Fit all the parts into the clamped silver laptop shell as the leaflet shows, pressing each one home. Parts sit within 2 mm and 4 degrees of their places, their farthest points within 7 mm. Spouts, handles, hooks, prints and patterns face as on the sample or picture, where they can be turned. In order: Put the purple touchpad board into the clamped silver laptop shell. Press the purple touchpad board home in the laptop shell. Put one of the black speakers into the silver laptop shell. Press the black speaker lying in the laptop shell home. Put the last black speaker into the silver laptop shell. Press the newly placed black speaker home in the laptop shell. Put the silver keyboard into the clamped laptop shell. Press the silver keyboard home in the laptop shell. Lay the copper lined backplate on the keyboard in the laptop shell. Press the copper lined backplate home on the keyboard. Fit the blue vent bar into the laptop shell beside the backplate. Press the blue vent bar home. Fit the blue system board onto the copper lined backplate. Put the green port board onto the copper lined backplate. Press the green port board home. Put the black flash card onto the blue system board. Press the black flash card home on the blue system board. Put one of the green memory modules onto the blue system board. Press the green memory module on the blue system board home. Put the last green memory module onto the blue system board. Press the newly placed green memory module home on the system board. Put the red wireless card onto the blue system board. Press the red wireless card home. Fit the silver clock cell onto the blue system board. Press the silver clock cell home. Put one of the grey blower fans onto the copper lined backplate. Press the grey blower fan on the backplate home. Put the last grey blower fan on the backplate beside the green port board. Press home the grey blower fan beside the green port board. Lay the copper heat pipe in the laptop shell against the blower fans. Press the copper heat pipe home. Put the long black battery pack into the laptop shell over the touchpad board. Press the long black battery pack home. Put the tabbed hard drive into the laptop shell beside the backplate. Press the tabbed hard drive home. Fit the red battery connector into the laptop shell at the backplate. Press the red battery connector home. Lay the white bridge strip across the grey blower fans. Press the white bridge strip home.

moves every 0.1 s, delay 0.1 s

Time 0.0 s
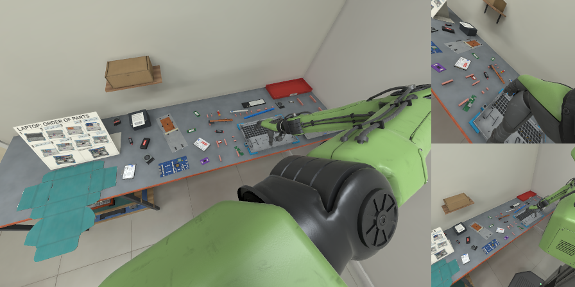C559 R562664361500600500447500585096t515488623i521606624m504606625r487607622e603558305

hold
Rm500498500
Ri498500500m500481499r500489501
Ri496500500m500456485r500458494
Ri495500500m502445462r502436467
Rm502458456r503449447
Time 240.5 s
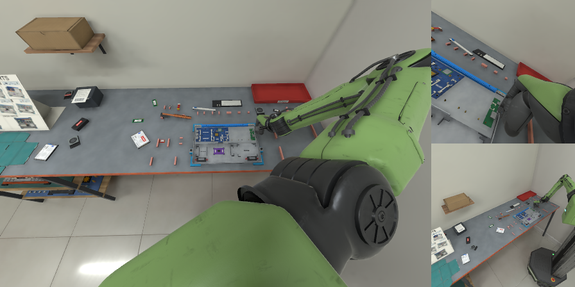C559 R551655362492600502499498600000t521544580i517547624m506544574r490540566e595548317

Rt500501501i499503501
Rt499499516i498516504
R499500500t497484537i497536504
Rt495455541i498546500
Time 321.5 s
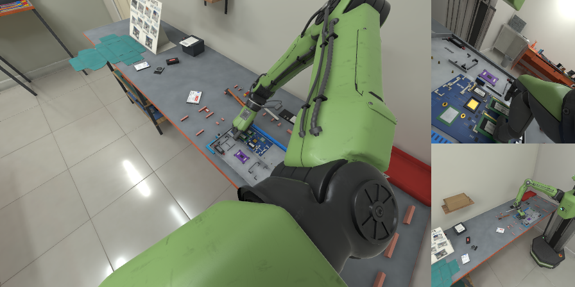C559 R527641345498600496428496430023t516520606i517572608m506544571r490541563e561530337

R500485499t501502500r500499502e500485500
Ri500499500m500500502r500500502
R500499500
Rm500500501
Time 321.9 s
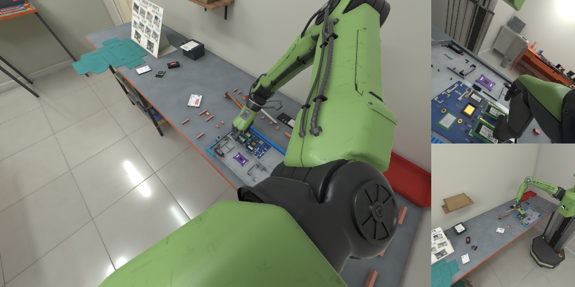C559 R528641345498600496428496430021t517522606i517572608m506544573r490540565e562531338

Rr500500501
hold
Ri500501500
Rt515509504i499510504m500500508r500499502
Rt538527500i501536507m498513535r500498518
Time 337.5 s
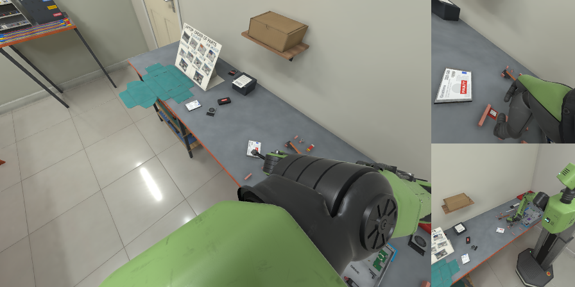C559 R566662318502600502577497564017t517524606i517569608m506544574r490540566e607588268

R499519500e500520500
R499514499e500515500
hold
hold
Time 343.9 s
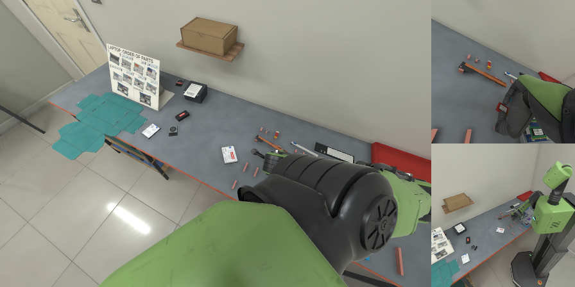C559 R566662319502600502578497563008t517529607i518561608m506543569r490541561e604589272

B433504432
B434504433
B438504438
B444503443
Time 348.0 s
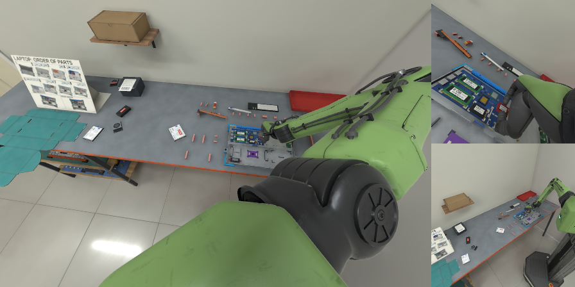C559 R558660356493600501509500600008t517529607i518561608m506543569r490541561e599554312

R500509500e500509500
hold
hold
hold
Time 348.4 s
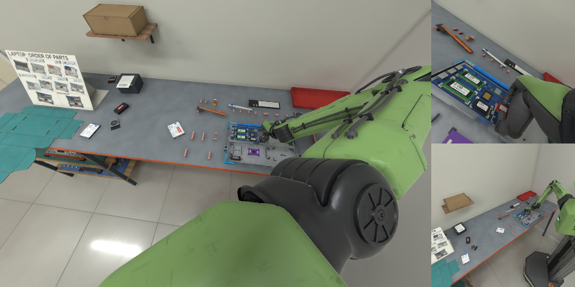C559 R558660356493600501509500600008t517529607i518561608m506543569r490541561e599553312

hold
R500501500
R499505500e500506500
R499510500e500511499
R499510500e500511499
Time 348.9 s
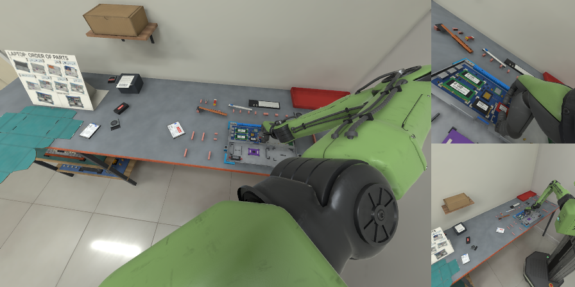C559 R558660356493600501509500600008t517529607i518561608m506543569r490541561e599554312

R500505500
hold
hold
R500500500
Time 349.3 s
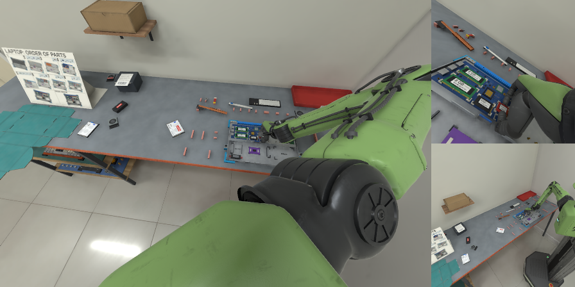C559 R558660356493600501509500600008t517529607i518561608m506543569r490541561e599553312

hold
Ri500499500
Ri500499500
Rt500499500i500501500
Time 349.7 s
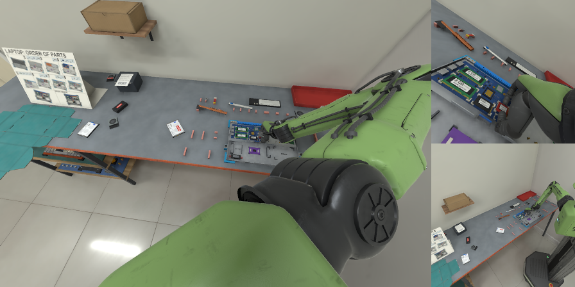C559 R558660356493600501509500600008t517529607i518561608m506543569r490541561e599553312

Rt500497501i500503500
Rt500495502i500504500
Rt500496500i499507500m500500502r500500502
Rt500498499m500500503r500499503
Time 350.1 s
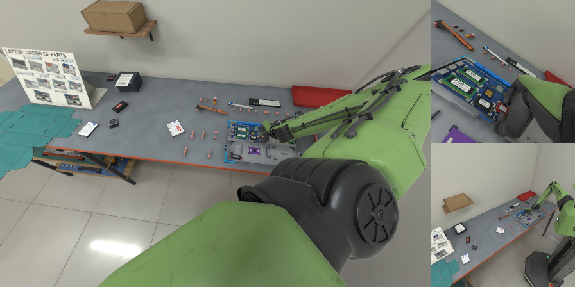C559 R558660356493600501509500600012t517527607i518564608m506543569r490541561e599553312

Rm500500504r500499504
Rm500500503
hold
Rm500500501r500500501
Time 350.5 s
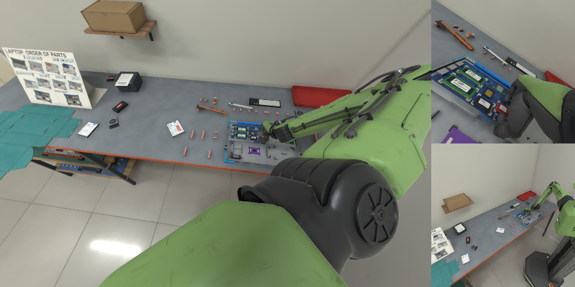C559 R558660356493600501509500600016t517525606i517569608m506543574r490540566e599553312

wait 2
R500499500
R500494500e501495498
R500486500e501488498
R500481499e501483498
R500484499e501485499
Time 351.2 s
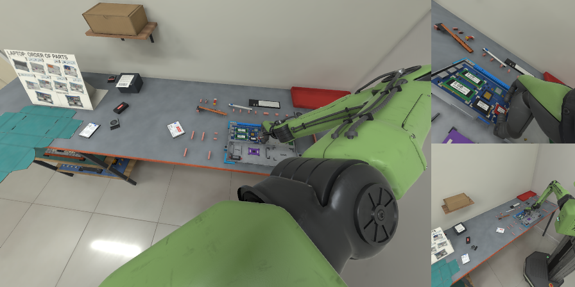C559 R558660356493600501509500600016t517525606i517569608m506543574r490540566e599553312

hold
hold
hold
hold
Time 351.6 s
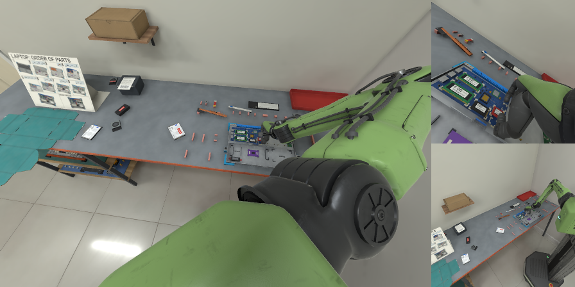C559 R558660356493600501509500600016t517525606i517569608m506543574r490540566e599553312

hold
Rt500501500
Rt516509503i499510505m500500508r500500502
Rt538526499i500536508m498513535r499500519
Rt547544488i504559499m497559550r496529549
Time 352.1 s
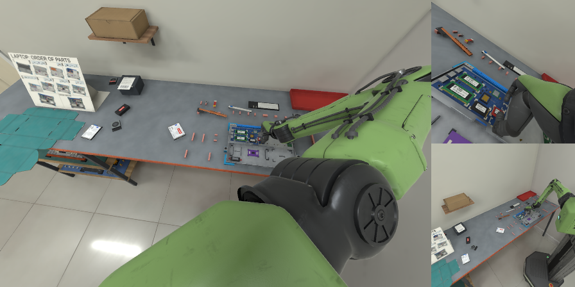C559 R558660356493600501509500600014t534533610i516582614m506543586r490539571e599553312

Rt533556473i507556489m498602524r493582544
Rt504556467i508537483m500591496r493601512
Rt494537475i507516487r496577482
Rt490519487i504506493m501513490
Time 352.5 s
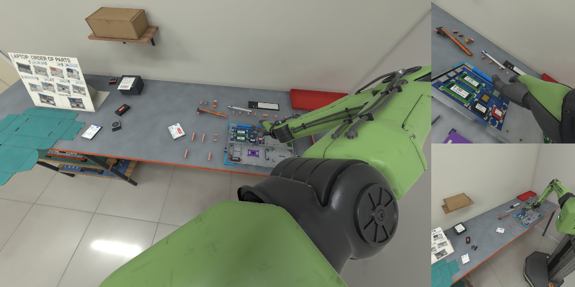C559 R558660356493600501509500600030t564597577i524640601m504645610r482636606e599553312

Rt494502500i498490509m500492506r500505495
Rt495485510i491459526m499453518r501472517
Rt487469514i492424528m500410498r504422514
Rt476458508i496421514m502413465r507403476
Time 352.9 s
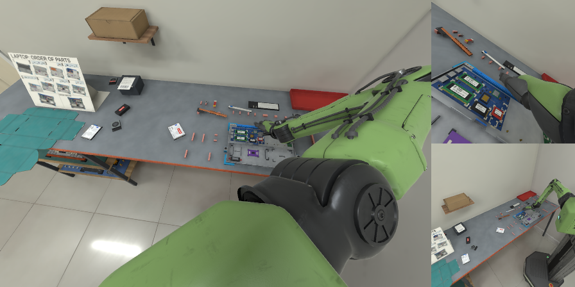C559 R558660356493600501509500600000t554588585i518603624m503597625r484610618e599553312

Rt468457496m503446451r506430449
Ri500477496r504473458
Rt486484497i500492498
Rt495496498m500499495r500500494
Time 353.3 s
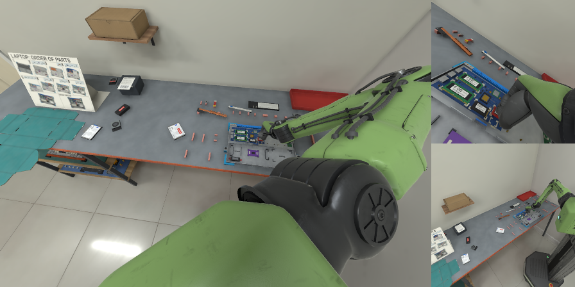C559 R558660356493600501509500600000t526547582i517551626m506544577r490540571e599553312

Rt498498499r500500495
R500500498
R499500496t499499499
Rt499500499
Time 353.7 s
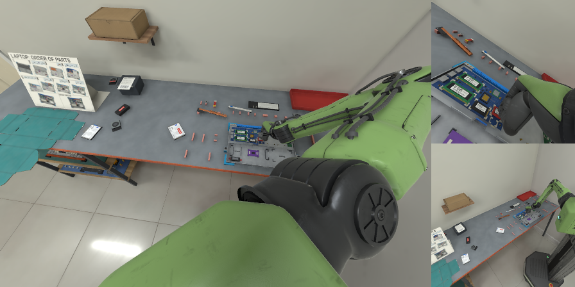C559 R558660356493600501509500600000t522544581i517548625m506543574r490540566e599553312

R500499499501500500500t499500499
hold
hold
R500501500
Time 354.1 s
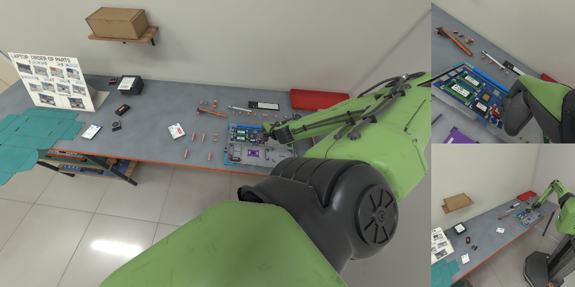C559 R558660355493600502509499600000t521544580i517548625m506543574r490540566e601555310

R500505500e497502504
R500511500e497508504
R499514500e498512503
R499511499500500500500e499510501
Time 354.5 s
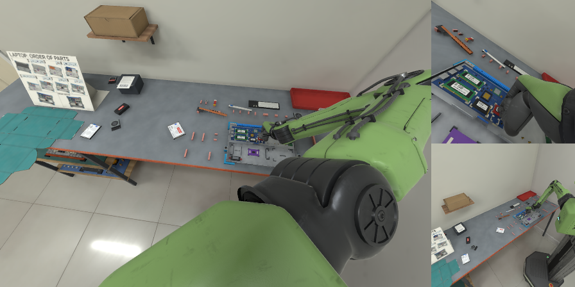C559 R558659356494600502509498600000t521544580i518545624m506543574r490540566e600553311

Ri499504501
Ri499505502
hold
hold
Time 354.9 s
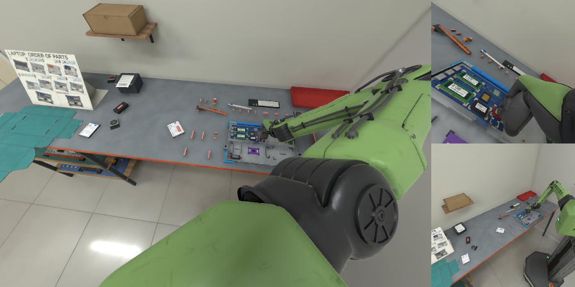C559 R558658359495600504510497599000t521544580i518541622m506543574r490540566e598553314

R499502503500500500500i499508503 B500500500
Ri498509503
Ri498512504
Ri497515505
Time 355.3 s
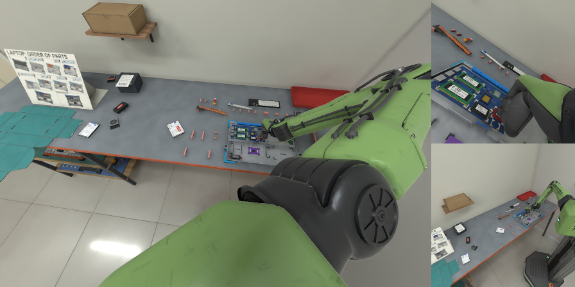C559 R557658359494600504510497599000t521543581i519540622m506543574r490540566e599552313

Ri497516505
hold
R503499501e501497499
R503492501e501490499
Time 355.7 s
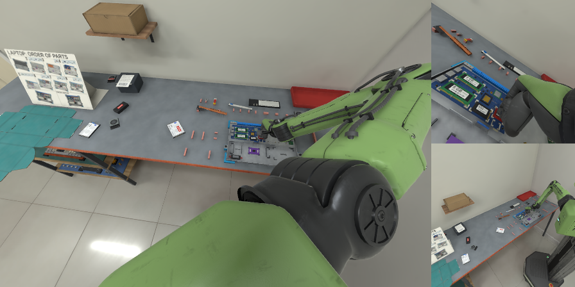C559 R557658358494600503510497599000t521544580i518543623m506543574r490540566e599552313

R503484502i498514504e501482499
R501479500500500500500i500503501e500479500
R500481498i501497499e500482500
R500490499i501495498
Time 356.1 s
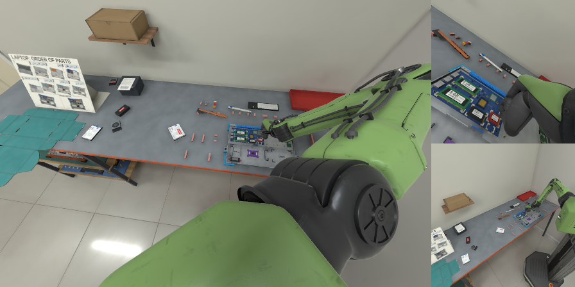C559 R558658358495600503510497599000t521544580i517553626m506543574r490540566e598554312

Ri500495499
R500501501i500497499
Ri500499500
hold
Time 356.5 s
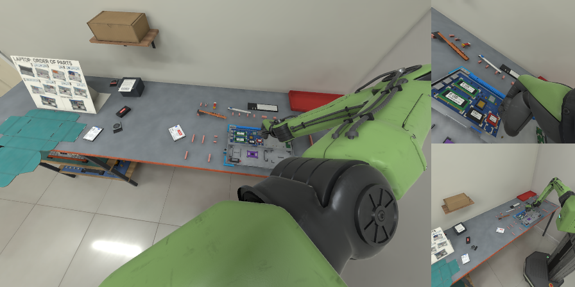C559 R558658358495600503510497599000t521544580i517548624m506543574r490540566e599553312

hold
Rt500500508i499508502
Rt498492529i498527504
Rt495468543i497546502
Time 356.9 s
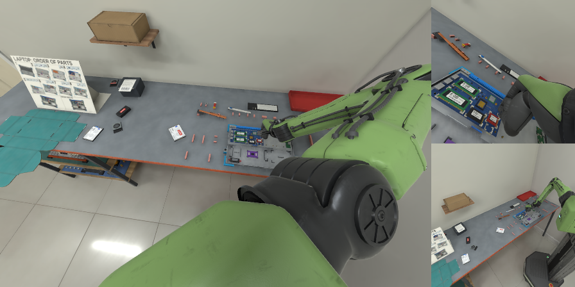C559 R558658358495600503510497599000t521544590i516557627m506543574r490540566e599553312

Rt495449534i499548497
Rt496454515i500533495
Rt498471500
hold
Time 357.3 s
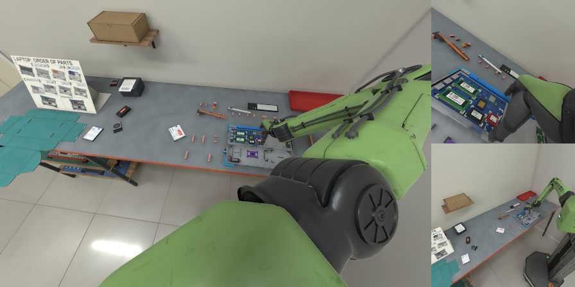C559 R558658358495600503510497599066t515493624i515604624m506543574r490540566e599553312

hold
hold
hold
B507500504
B519500511
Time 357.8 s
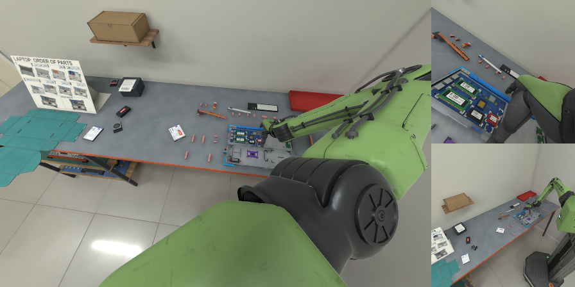C559 R558658358494600504510497599071t515488623i515606624m506543574r490540566e598553313

B533500518
B545500520
B555501526
R499500501 B562501533
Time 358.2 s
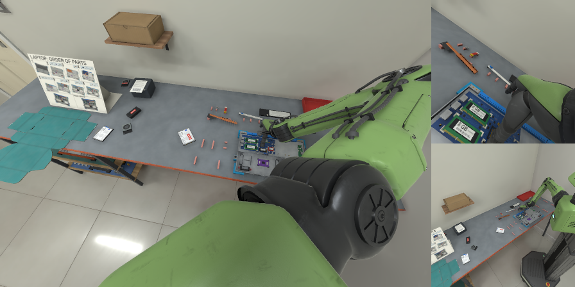C559 R558658358494600504510497599071t515488623i515606624m506543574r490540566e599553312

B565501536
B566501537
B564502538
B558501535
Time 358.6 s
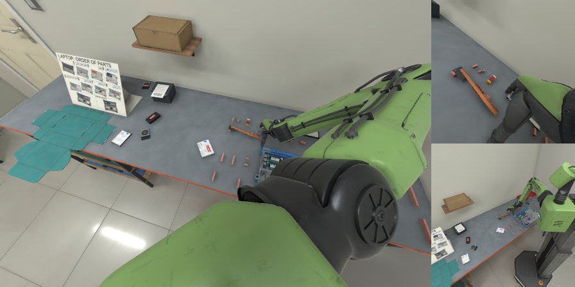C559 R558658358495600503510497599071t515488623i515606624m506543574r490540566e602552308

B549501529
B538500522
B525500516
R502499497 B512500507
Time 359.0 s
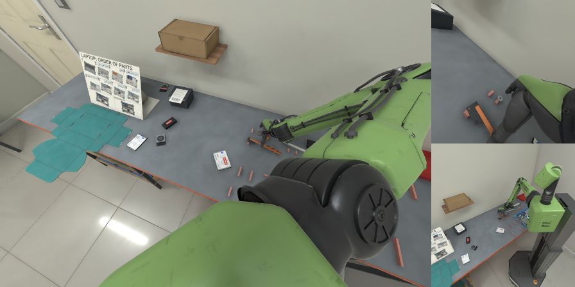C559 R558659358495600503510498599071t515488623i515606624m506543574r490540566e599552312

hold
hold
hold
hold
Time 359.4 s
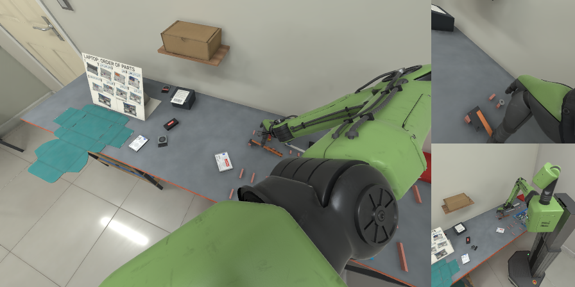C559 R558658358495600504510497599071t515488623i515606624m506543574r490540566e599553313

hold
hold
hold
hold
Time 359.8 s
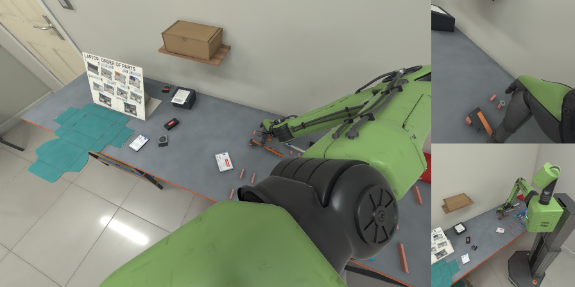C559 R558658358495600503510497599071t515488623i515606624m506543574r490540566e599553312

R499500504500496500500t500511501i500493502
R499500509500492499500t500516501i500488502
R500501513499488499500t500514499i500489501
R501500515499485499500t500510494i500488495
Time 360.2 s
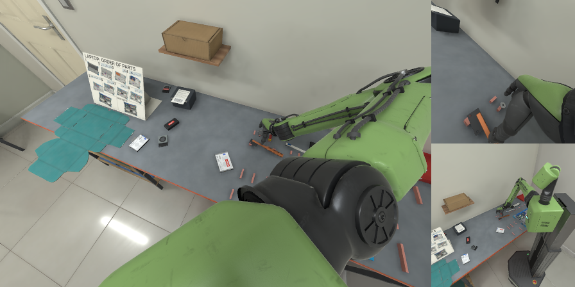C559 R558659361495600502500498600051t515503624i515595626m506543574r490540566e599553312

R502500515500483498500t501511487i500489490
R503500514501483498500t501510484i501487483
R505500512501483498500t501509488i501489487
R505500510501483498500t501512493i501490492
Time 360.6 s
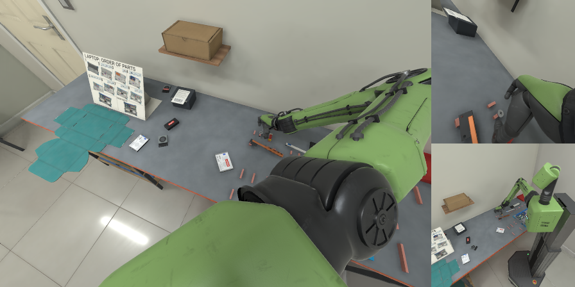C559 R559659367497600502476498597030t516515609i516578610m506543574r490540566e600554310

R505501507501485498500t501509499i501493499
R504500504501489499500t500506498i501494498m500500499r500500499
R503500502t500499500i501497500m500501500r500501500
R501500500500498500500t500499500i500497500
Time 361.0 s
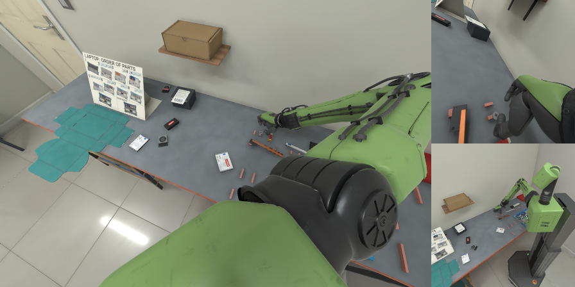C559 R561659369499600502461497592018t517524606i517570607m506543573r490540566e601555309

Rm500500501
Rt500503499i500496499
Rt500503500i500499500
Rt500505498i501496498m500500499r500500499
Rt500501500i500501500m501500500r500499500
